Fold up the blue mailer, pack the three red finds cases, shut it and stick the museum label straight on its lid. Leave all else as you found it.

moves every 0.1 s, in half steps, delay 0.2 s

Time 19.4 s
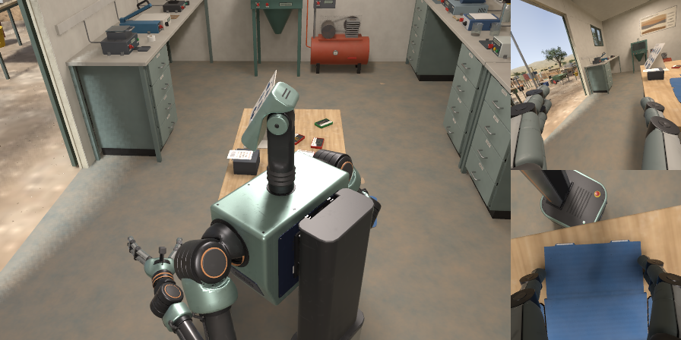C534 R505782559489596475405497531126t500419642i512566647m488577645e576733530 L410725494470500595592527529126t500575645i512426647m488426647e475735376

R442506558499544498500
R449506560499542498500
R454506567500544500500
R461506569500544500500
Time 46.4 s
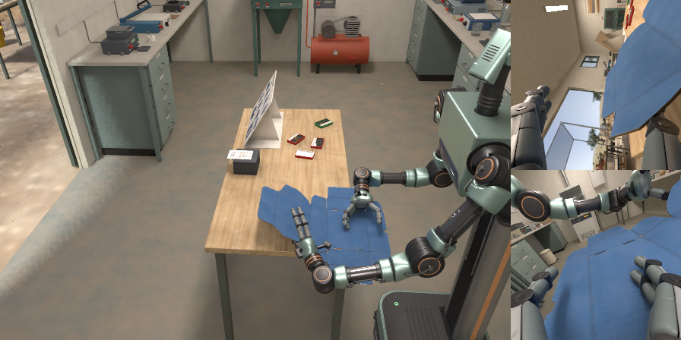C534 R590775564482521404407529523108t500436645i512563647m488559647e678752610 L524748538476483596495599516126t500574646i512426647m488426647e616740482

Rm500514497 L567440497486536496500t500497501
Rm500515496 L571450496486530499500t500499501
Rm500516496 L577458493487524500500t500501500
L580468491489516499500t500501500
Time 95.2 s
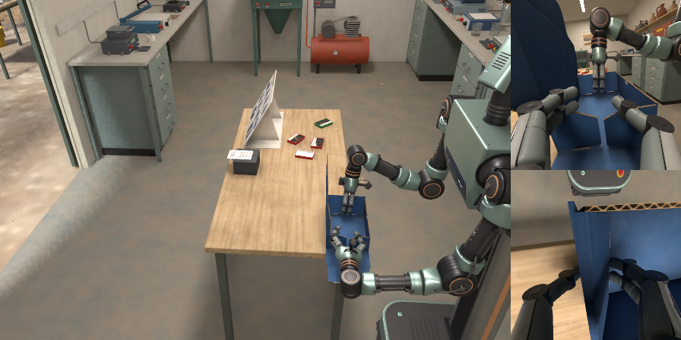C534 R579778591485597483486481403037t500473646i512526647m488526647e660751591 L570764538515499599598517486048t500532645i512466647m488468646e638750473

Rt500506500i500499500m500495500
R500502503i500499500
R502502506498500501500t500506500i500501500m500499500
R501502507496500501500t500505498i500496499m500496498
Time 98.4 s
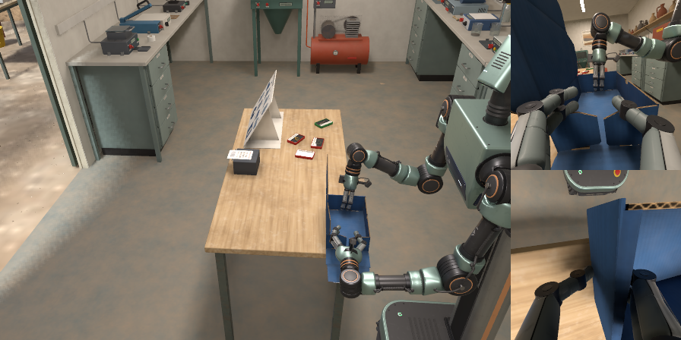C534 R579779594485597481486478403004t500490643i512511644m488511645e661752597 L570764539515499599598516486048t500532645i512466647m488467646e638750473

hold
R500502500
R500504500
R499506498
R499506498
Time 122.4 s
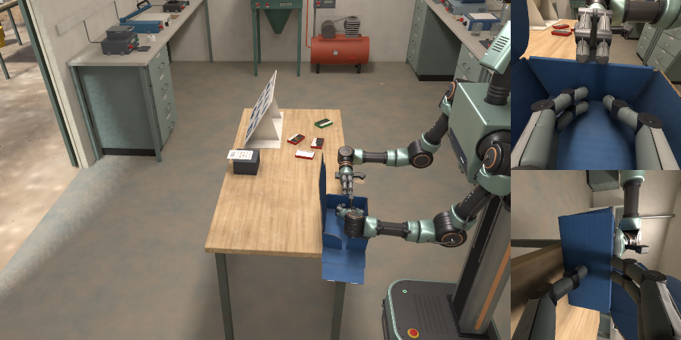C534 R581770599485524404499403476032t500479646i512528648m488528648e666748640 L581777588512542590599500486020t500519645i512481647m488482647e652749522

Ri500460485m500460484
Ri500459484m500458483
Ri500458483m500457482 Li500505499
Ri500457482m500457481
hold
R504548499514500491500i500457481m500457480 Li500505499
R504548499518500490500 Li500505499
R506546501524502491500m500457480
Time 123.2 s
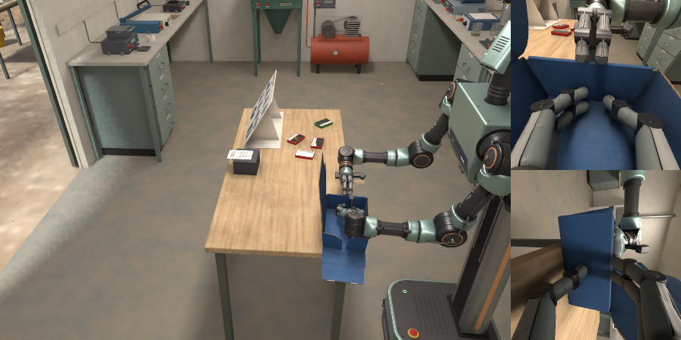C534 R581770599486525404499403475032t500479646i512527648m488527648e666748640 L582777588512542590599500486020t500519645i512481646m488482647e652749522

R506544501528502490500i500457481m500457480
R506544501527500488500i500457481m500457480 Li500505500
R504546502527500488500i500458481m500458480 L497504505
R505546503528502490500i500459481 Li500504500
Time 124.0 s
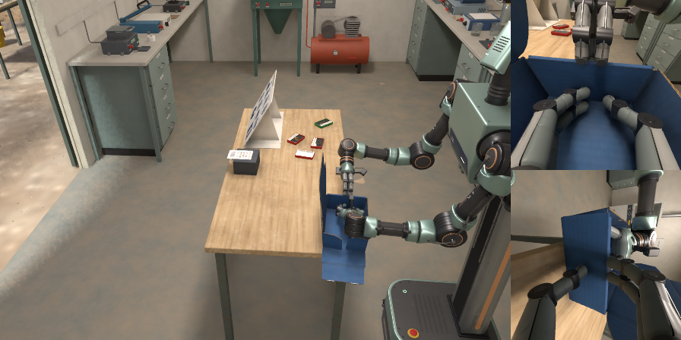C534 R581768598486544411496410456026t500479646i512522645m488522645e666748638 L582777588512542590599500486019t500519645i512484647m488482647e651749522

R505550506521502491500i500463484m500463484 L497504505i500501500
Ri500465485 Li500500499
Ri500466486m500466485 Li500498500
Ri500467487m500467486 Li500497500
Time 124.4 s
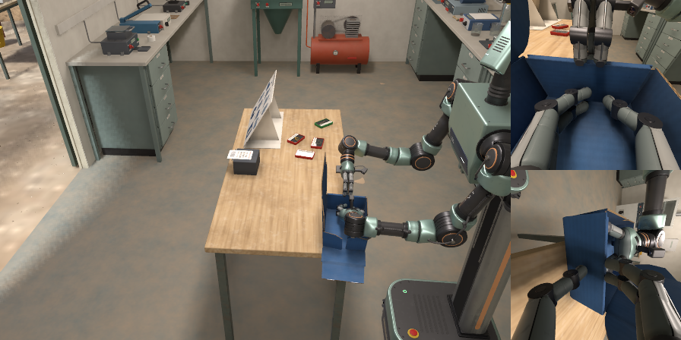C534 R581768598486551415495414449023t500479646i512519644m488518644e666748636 L582778588513542590599500486018t500519645i512486646m488482647e652749522

Ri500467488m500467487
Rm500468487 Li500497501
Ri500467488m500468487
Ri500467488m500468487 Li500497501
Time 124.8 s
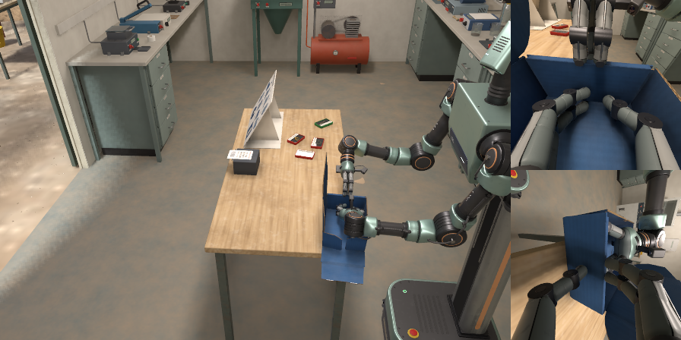C534 R581768598486551415495414449023t500479646i512520645m488519645e666748636 L582778588513542590599500486019t500519645i512484646m488482647e651749522

hold
Ri500467489m500468488 Li500497501
Ri500467488
Ri500467488
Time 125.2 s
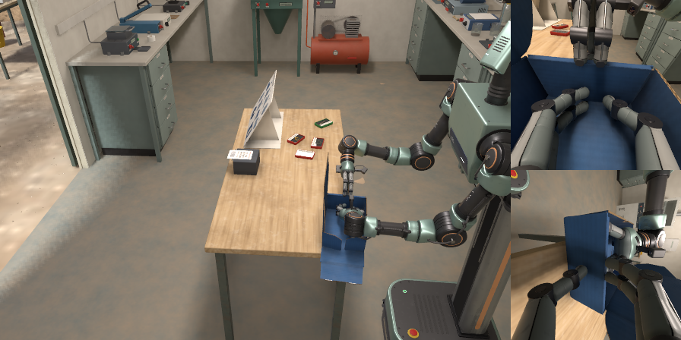C534 R581768599486551415495414449024t500479646i512521646m488520646e666748637 L582778588513542590599500486019t500519645i512482646m488482647e651749522

hold
hold
hold
hold
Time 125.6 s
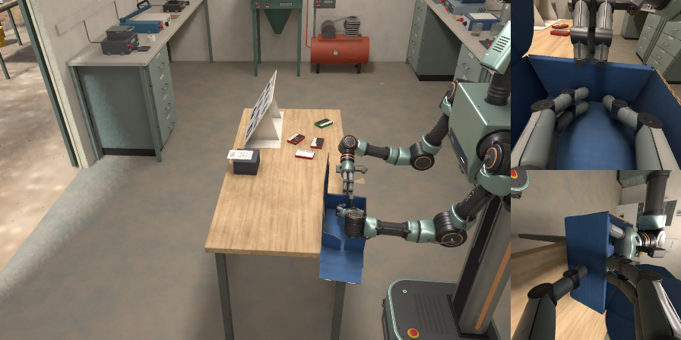C534 R581768599486551415495414450025t500479646i512521647m488520646e666748637 L582778588513542590599500486020t500519645i512482647m488482647e651749522

hold
Ri500466487m500468487
hold
hold
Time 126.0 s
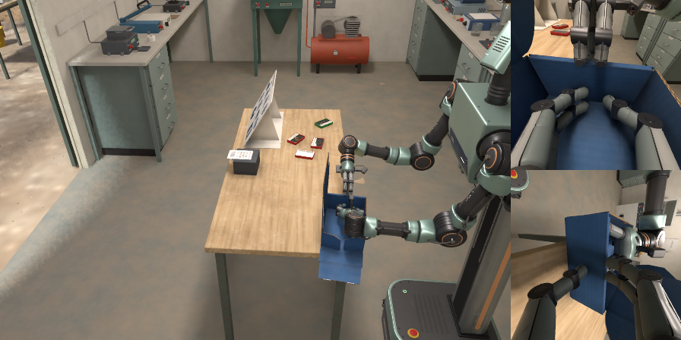C534 R581768599486551415495414450025t500479646i512521647m488520646e666748637 L582778588513542590599500486020t500519645i512482647m488482647e651749522

hold
Ri500466486
hold
Li500499501
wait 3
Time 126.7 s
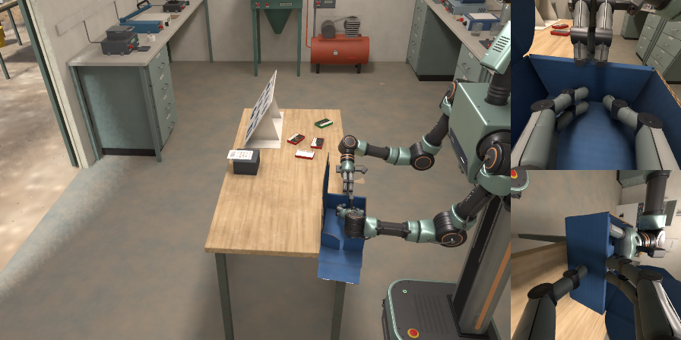C534 R581768599486551415495414450025t500479646i512521647m488520646e666748637 L582777588513542590599500486020t500519645i512482647m488482647e651749522

hold
Li500499500
Ri500466485m500469487 Li500499500
Li500499500
Li500500501
R505552503 Li500500501
R505544503m500470488 L494502499
R505534503 L495500497i500499500
R504524502 L492498494i500500499
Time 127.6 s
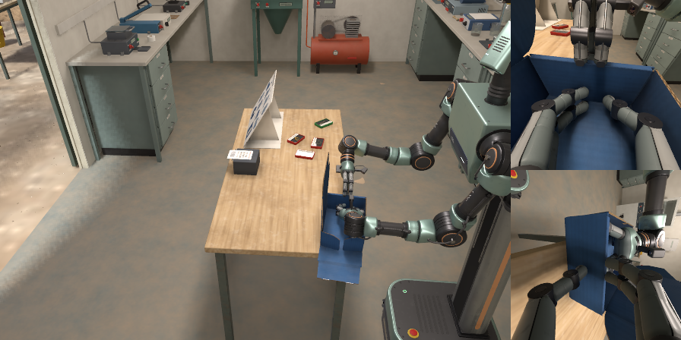C534 R581767598486551415495414449023t500479646i512520646m488519646e666749637 L582777588513542590599500486020t500519645i512482647m488482647e651749522

R504516502m500473489 L492498494
R505510503i500473488m500477490 L494498492
R503506503i500478490m500482493 L494498489
R504498505502502496500i500483492m500486494 L491482476500502500500
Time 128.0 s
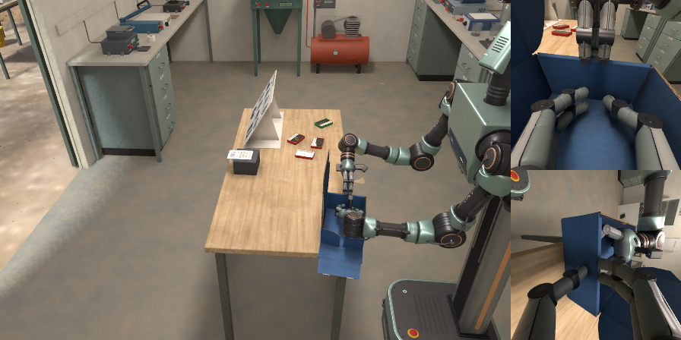C534 R581765598487553416493415447012t500478646i512507643m488507643e666749636 L580777586513542590599500486020t500519645i512482646m488482647e651749521

R505490506496506498500i500487494m500490496 L487462462502504499500
R505482506491510502500t500504499i500492496m500496498 L485454450503506500500
R507474502490510503500t500506498i500498498m500501500 L486452445504508499500
R507474496490506503500t500508498i500502500m500506502 L485456435512506498500
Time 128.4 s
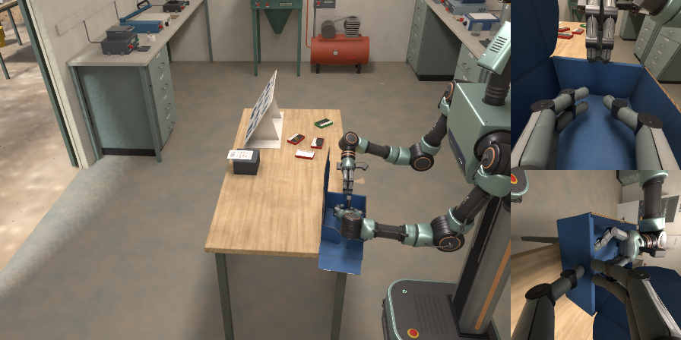C534 R581763599484550415490414451010t500474647i512501641m488500641e668749637 L577770579515541590599500483020t500519645i512482646m488482647e647749514

R503476495491504502500t500503499i500514505m500515505 L482458419519506498500
R501480492493502501500i500519507m500517505 L480464403524506498500
R498484488493502501500t500499500i500517506m500514504 L477470397526506500500
R497490484i500511503 L480482394527504504500
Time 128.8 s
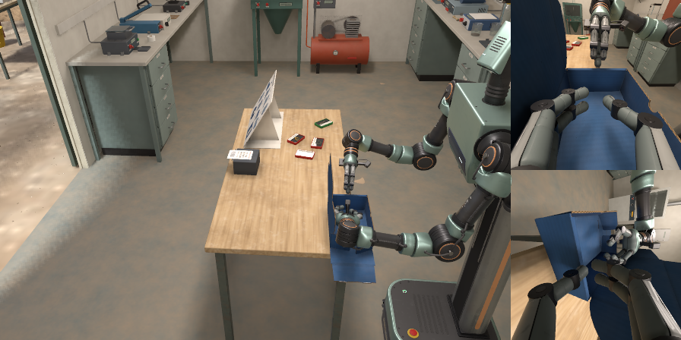C534 R581757597480544412490410457016t500480645i512512645m488514645e670749638 L572760559521528594598501478020t500519645i512482646m488482647e640746499

R499496483m500504501 L485494391526504510500
R498498481 L487502389524504514500
R498502481 L486504392523502515500
R500508487 L496506413518498524500
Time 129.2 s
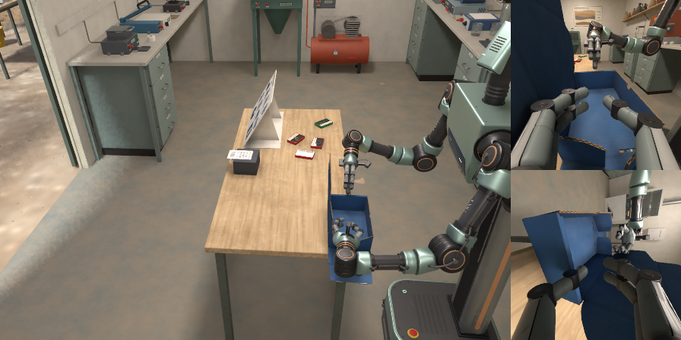C534 R581756594479543412490410458023t500479645i512519646m488519646e669750635 L569758538522513597597511476020t500519645i512482646m488482647e635739484

R501514494 L513506443509494536500
R502516499 L523508458503490542500
R503516500 L522508461502490543500
R503520497t500498501 L523510458502490543500
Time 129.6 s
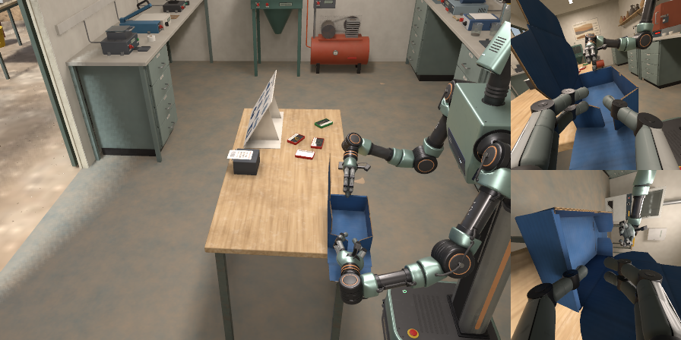C534 R580758592479543412490410458022t500481645i512520647m488519646e669750632 L570760522515509598592536482020t500519645i512482646m488482647e638737475

R502522496t500495502 L519510461502488540500
R502520496t500491503 L512506474502492527500
Rt500486504 L505502491
Rt500483505
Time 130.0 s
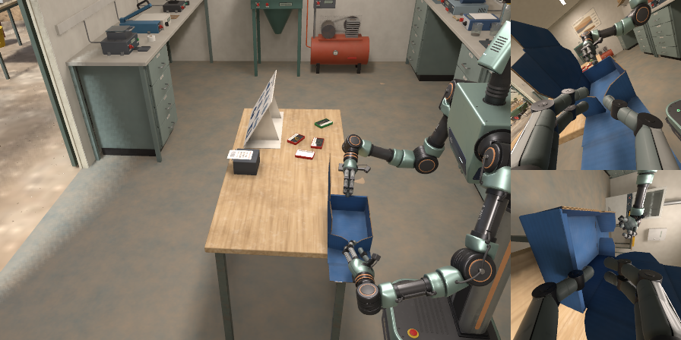C534 R580760592479543412491410458013t500490642i512520647m488519646e669750632 L573762514505511599578561489020t500519645i512482646m488482647e646736467

Rt500481506
Rt500478506
Rt500476506
Rt500475506 L502500499
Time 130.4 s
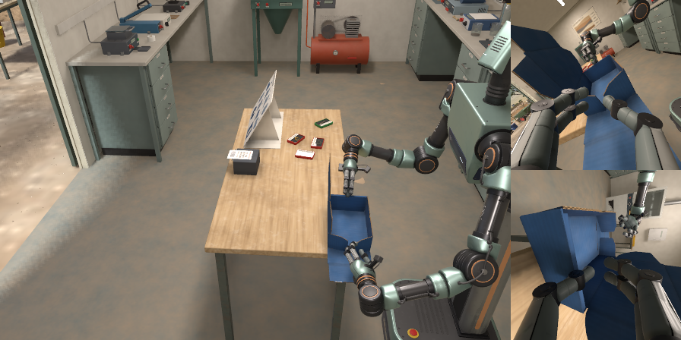C534 R580760592479543412491410458014t500489642i512520647m488519646e669750632 L573762514505511599578561489020t500519645i512482646m488482647e646736467

Rt500473506
Rt500472506
Rt500471506
Rt500470505
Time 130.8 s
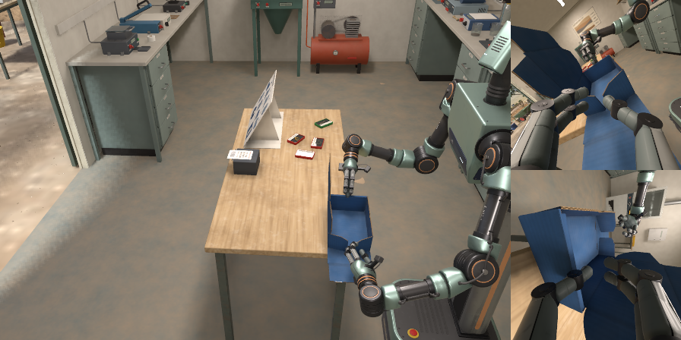C534 R580759592479543412491410458017t500486643i512520647m488519646e669750632 L574762514505511599578561489020t500519645i512482646m488482647e647736467

Rt500469505
Rt500468504
R500524500t500468504 L498500501 B500501500
R500524503t500467504 L498500504 B500502499
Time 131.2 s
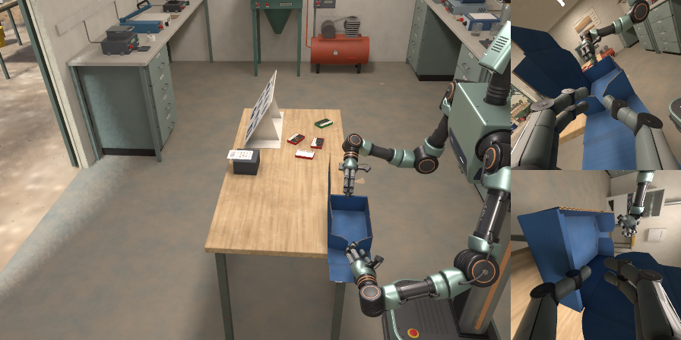C534 R580759591479543412491410458019t500484644i512520647m488519646e669750632 L574762514505511599578561489020t500519645i512482646m488482647e647736467

R501526504t500467504 L498500507 B499504499
R499526508t500466504 L499500508 B499506499
R500526510497498497500t500465504 L500500510 B499507498
R500528510 L500502513500498500500 B499507498
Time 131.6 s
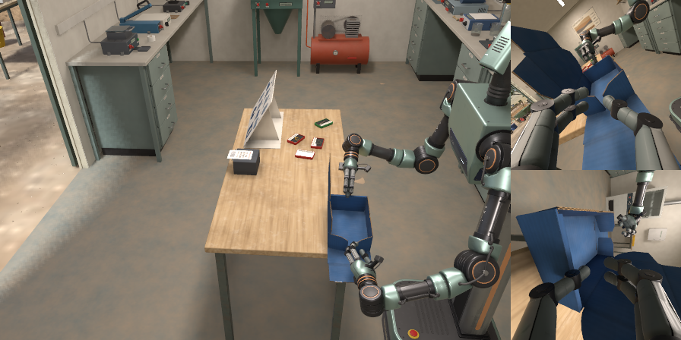C534 R580758591479543412491410458020t500482645i512520647m488519646e669750632 L574762514505511599578561489020t500519645i512482646m488482647e647736465

R500528513t500465503 L498502517 B499509498
R500528516 L498500517 B499510497
R498530517497498497500t500464502 L498500517 B498512496
R498530520t500464502 L500500518500498500500 B498512497
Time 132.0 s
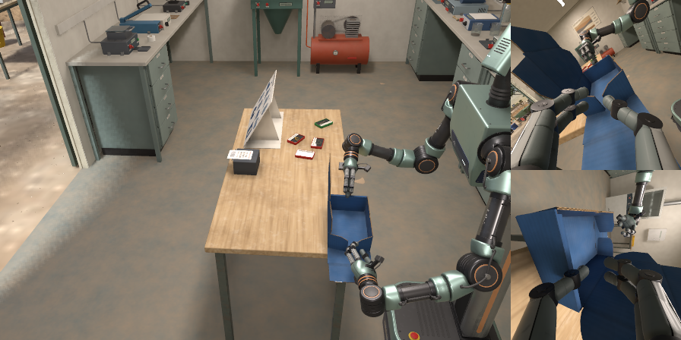C534 R580758591479543412491410458021t500481645i512520647m488519646e669749631 L574762514505511599578561489020t500519645i512482646m488482647e647737463

R499530521 L501500520 B498513497
R498530523t500464502 L501502523502498499500 B498514496
R498532523497498497500 L498500525 B497515496
R499532524 L498500523500498500500 B498515496
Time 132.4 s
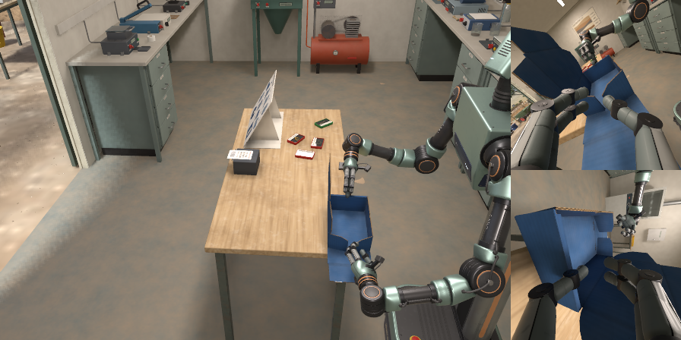C534 R580758591479543412491410458022t500480645i512520647m488519646e669748630 L574762514505511599578561489020t500519645i512482646m488482647e648739459

R499532524499498496500 L499500524 B498515496
R498532525499498496500t500465502 L499502527500498500500 B498516496
R498532525497498497500 L499502527 B497516496
R498530525 L502500527500498500500 B497517495
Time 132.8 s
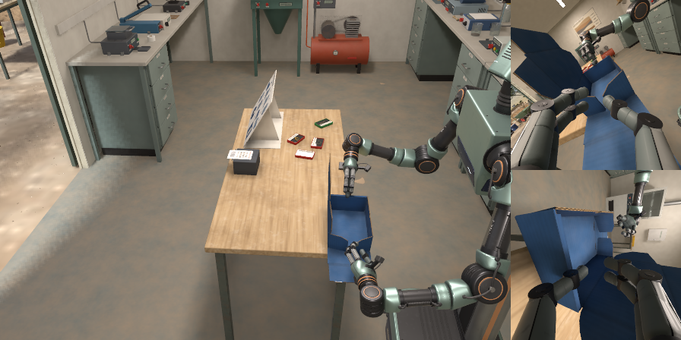C534 R580758591479543412491410458022t500480645i512520647m488519646e668747628 L574762514505510599578561490020t500519645i512482646m488482647e648740455

R498530525497498497500 L500502526 B497516495
R499532527 L499502527499498498500 B498516496
R499532524497498497500t500466502 L499500524499498498500 B498516496
R498532525 L500500526500498500500 B498516496
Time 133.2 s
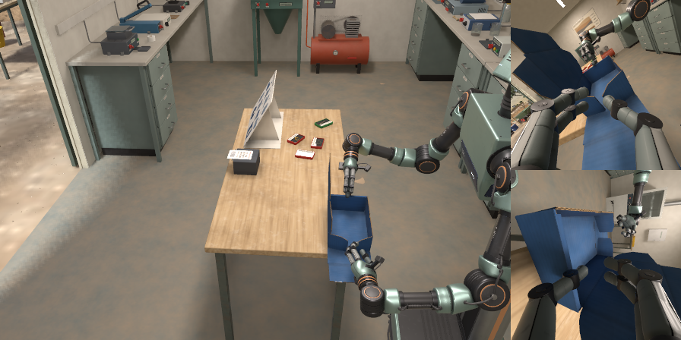C534 R580758591479543412491410458022t500480645i512520647m488519646e668745626 L574762514505511599578561489020t500519645i512482646m488482647e648742451

R496530524 L500502526500498500500 B497515496
R498530523 L498502523 B497514496
R498530523496498498500 L498500523500498500500 B498514496
R499530521 L498500523 B498513496
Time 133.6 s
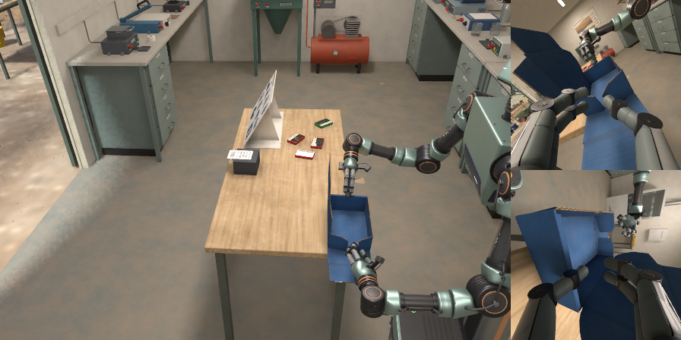C534 R580758591479544413491410457022t500480645i512520647m488519646e668743623 L574762513505511599578561489020t500519645i512482646m488482647e649744447

R498530517 L500502518 B498512497
R498530517497500497500 L500500518500498500500 B498511497
R500530516497498497500 L500502518 B499510497
R499530511 L497502515 B499509498
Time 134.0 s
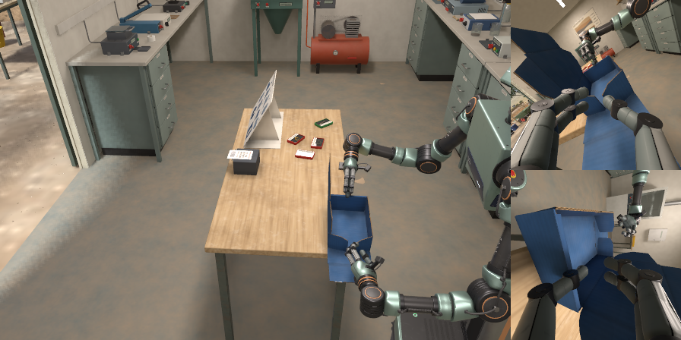C534 R580758591479544413491410457022t500480645i512520647m488519646e667742621 L574762513505510599578562490020t500519645i512482646m488482647e649745445

R499532511 L497500515 B499508498
R499532508 L497500513 B499506498
R499530506 L498502510 B499505499
R499530506 L498502507499498498500 B499504499
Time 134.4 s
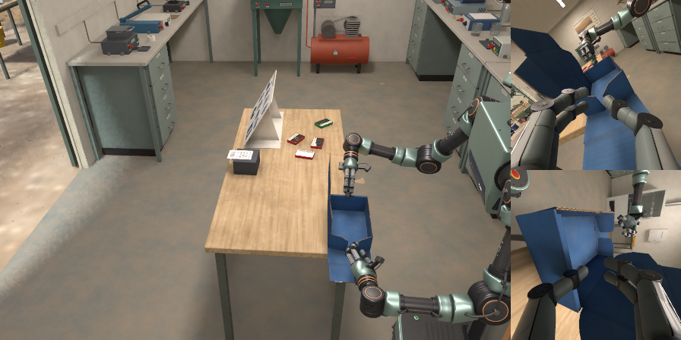C534 R580758591479544413491410457022t500480645i512520647m488519646e667741619 L574762513505510599578562490020t500519645i512482646m488482647e648746444

hold
L497502503
hold
Rt500467502
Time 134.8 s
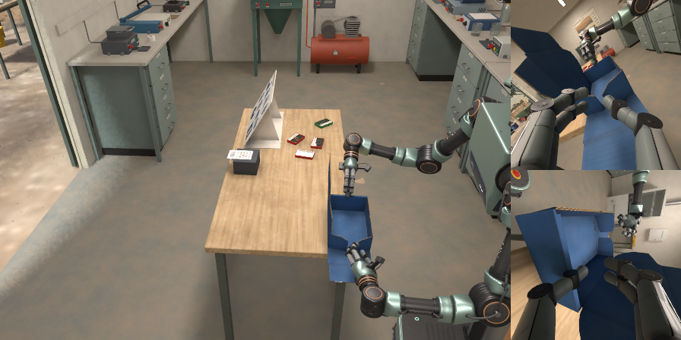C534 R580758591479544413491410457023t500480645i512520647m488519646e667740618 L574762513505511599578561490020t500519645i512482646m488482647e649746443

hold
hold
R497512503500500500500 L505506512499500527500t500508500i500492500m500492499
R497522500 L511510522498502551500
R497528500 L514514527497502559500m500493500
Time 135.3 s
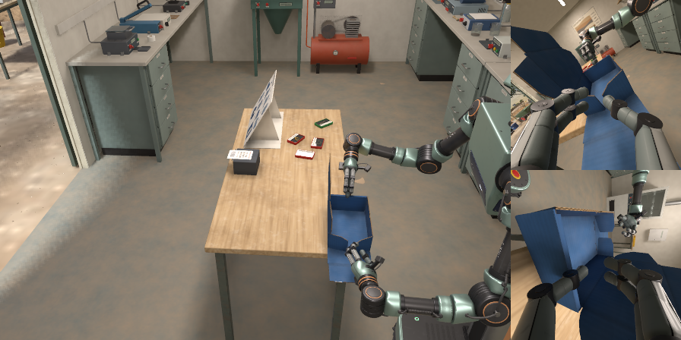C534 R580757591479545413492410456025t500477645i512520647m488519646e667740619 L574762514504511599573567490022t500520645i512481646m488481647e650747443

R498530504t500471502 L514514527498500561500t500503500
Rt500472502 L515518524498500561500
L513518525497502562500
Rt500473503 L511518530496502555500
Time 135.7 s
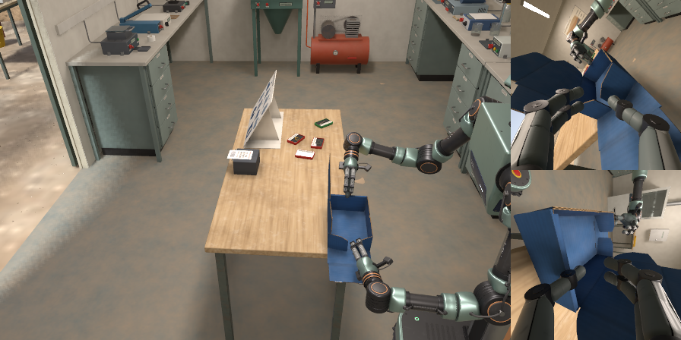C534 R580757591479545413492411456026t500477645i512520647m488519646e667740618 L578765519499513599540591488035t500527645i512474646m488475647e656749446

L507518533498502548500
Rt500474503 L496512537500500528500
L486504540499500508500
L486500540498500501500
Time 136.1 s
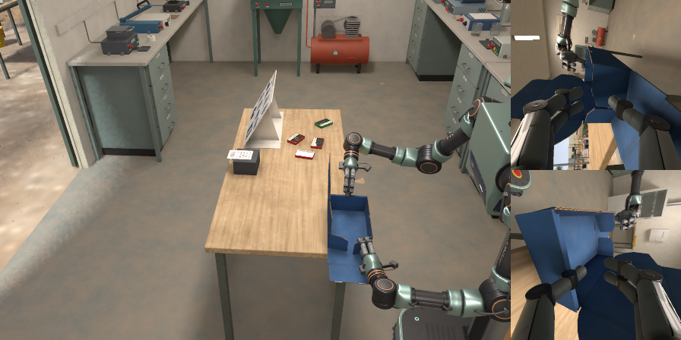C534 R580758591479545413492411456024t500478645i512520647m488519646e667740618 L581768525495513599502599487035t500527645i512474646m488474647e660750452

Rt500473503 L492502538
L496502537
Rt500473503 L500502531
L499502506
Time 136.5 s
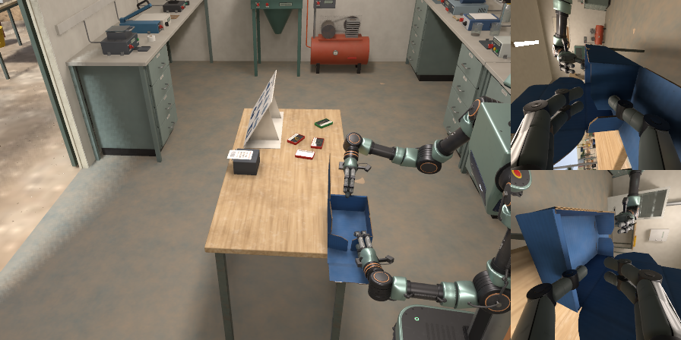C534 R580758591479545413492411456024t500479645i512520647m488519646e667740618 L579768533495514599500599486035t500527645i512474646m488474647e659752460

L497500477
Rt500474503 L495502453
Rt500474504 L496502439
L507506432502496499500
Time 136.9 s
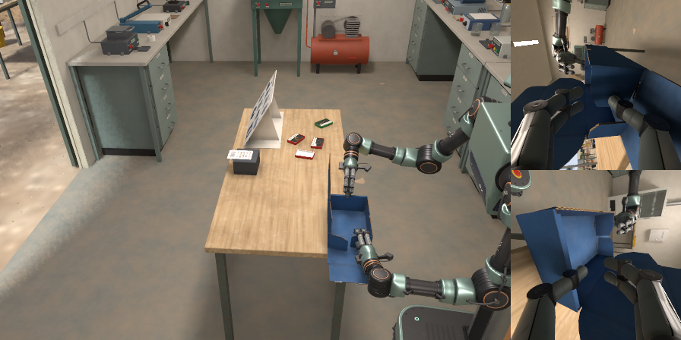C534 R580758591479544413492410456023t500479645i512520647m488519646e667740618 L579768532495514599500599486035t500527645i512474646m488474647e659751456

L521508428502490499500
L543514423503484500500
Rt500473503 L558520419504480502500
L563536419506478501500
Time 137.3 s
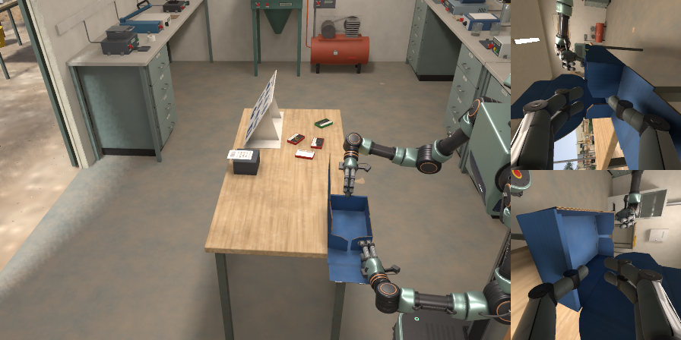C534 R580758591479544413492410456022t500480645i512520647m488519646e667740618 L584770514488513598502599487035t500527645i512474646m488474647e666747439

L551554432506480501500
L527582457506488501500
L508600481
L495594497503500500500
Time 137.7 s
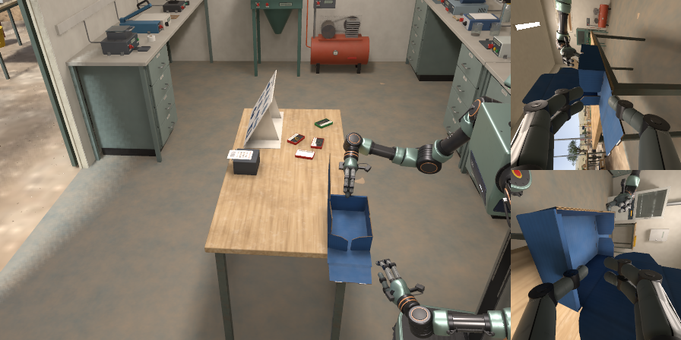C534 R580758591479545413492411456023t500480645i512520647m488519646e667740618 L595779499475510596502600490035t500527645i512474646m488474647e679741429

L490578500503500500500
L473548504
Rt500473502 L455520508
L444506510
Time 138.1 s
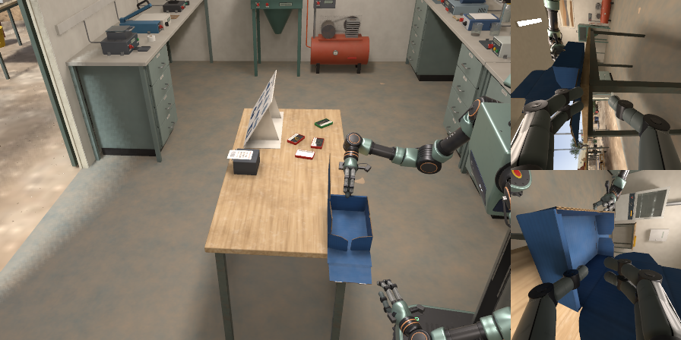C534 R580758591479545413492410456022t500480645i512520647m488519646e667740618 L593798498474506596502600494035t500527645i512474646m488474647e671747439

L445502509
L467500507
Rt500472503 L487500503
hold
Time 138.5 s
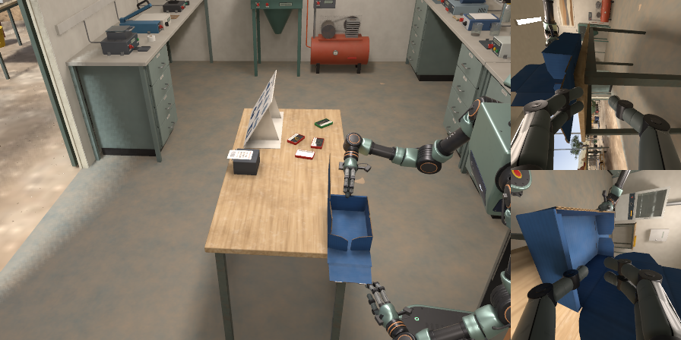C534 R580758591479545413492410456022t500480645i512520647m488519646e667740618 L583799499474506596502600494035t500527645i512474646m488474647e662748443

hold
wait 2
L497502503
Rt500471503 L495504504
hold
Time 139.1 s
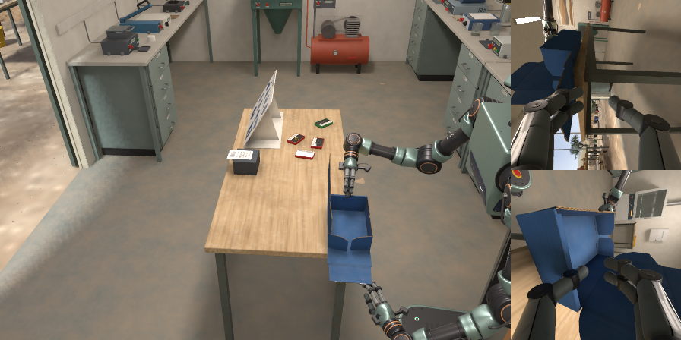C534 R580758591479544413492410456022t500480645i512520647m488519646e667740618 L583799500474507596502600493035t500527645i512474646m488474647e662748443

hold
L498500501
hold
L496488495492502496500
L496466485476502493500
L496448480465502492500
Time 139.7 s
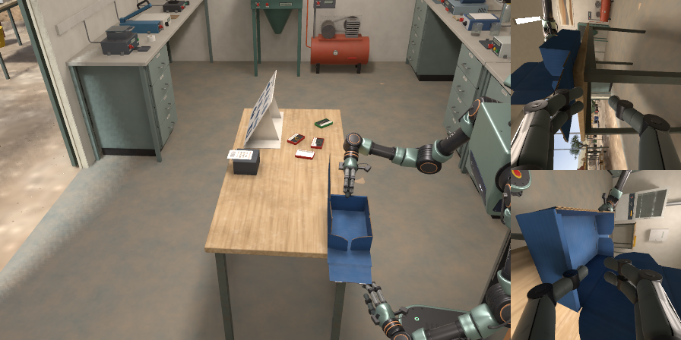C534 R580758591479544413492410456022t500480645i512520647m488519646e667740618 L583799500474508596502600493035t500527645i512474646m488474647e662748442

L499442483456504490500
L497440487447508486500
L495436494443510487500
L491436502441512489500
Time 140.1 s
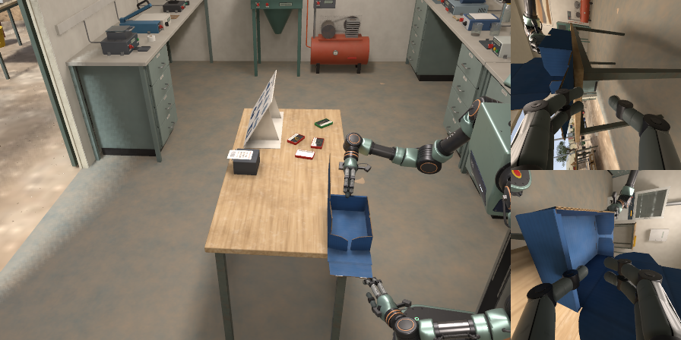C534 R580758591479544413492410456023t500480645i512520647m488519646e667740618 L583787495480542588509591459035t500527645i512474646m488474647e668740426

L485434513446518490500i500499501
L475430520450522492500
L468434534466524494500i500498501
Rt500472504 L467442545486522496500
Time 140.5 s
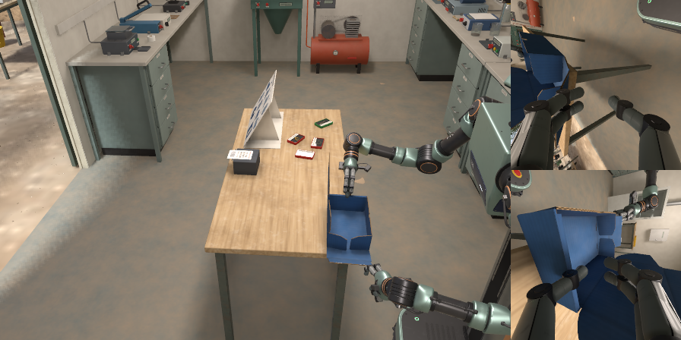C534 R580758591479545413492411456023t500479645i512520647m488519646e667740618 L581775495492572569507569428035t500527645i512476646m488474647e657741428

L469454557503520497500i500497500
L472462564517518496500
L478474567533516496500i500497500
L482486569546512496500i500497500
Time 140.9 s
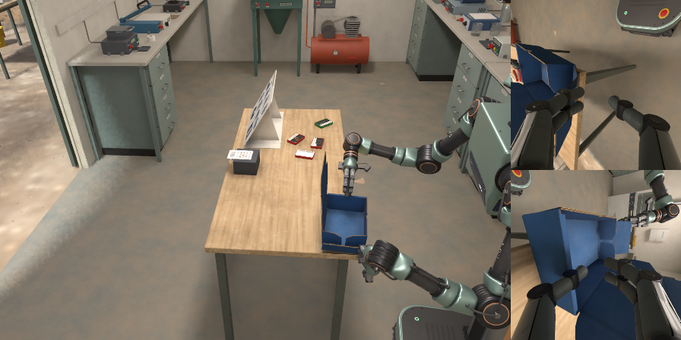C534 R579758591478545413492411456023t500479646i512520647m488519646e667740618 L575762506504575566495566425035t500527645i512475647m488474647e642745445

Rt500472503 L485498570555508494500
L489506566560506492500i500497500
L493512560559502493500
L495516556555500494500i500498501
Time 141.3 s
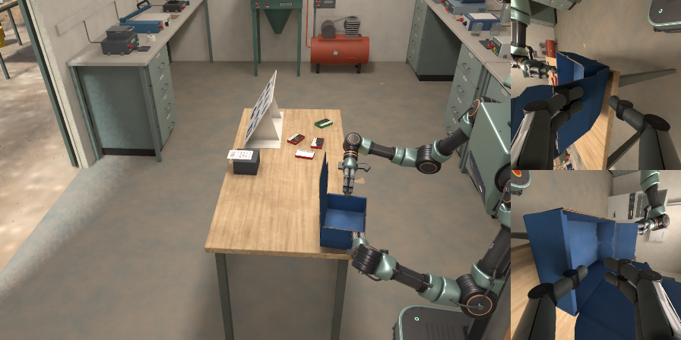C534 R579758591479544413492410456023t500479646i512520647m488519646e667740618 L572760519512550586494587451035t500527645i512474646m488474647e640747452

L497516549542502494500
Rt500473502 L497514547527502496500
L498508533513502497500
Li500501500
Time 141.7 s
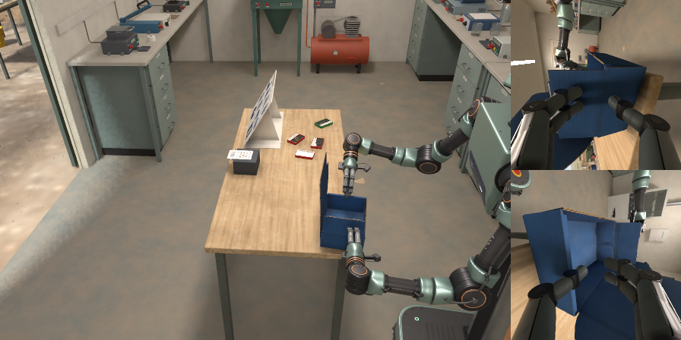C534 R579758591479544413492410456023t500479646i512520647m488519646e667740618 L571762532515512598498599488037t500527645i512472647m488474647e640748461

Li500502500
hold
Lt500501501i500502500
Li500503500
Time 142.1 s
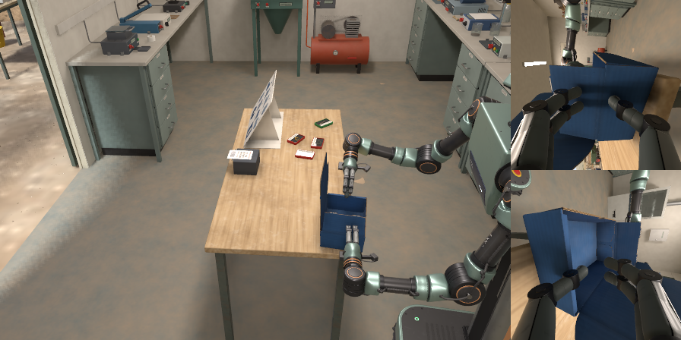C534 R579758591479544413492410456023t500480645i512520647m488519646e667740618 L571763533516511598498599489036t500527645i512473647m488474647e639748462

hold
Li500503499
hold
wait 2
L498500507487506503500
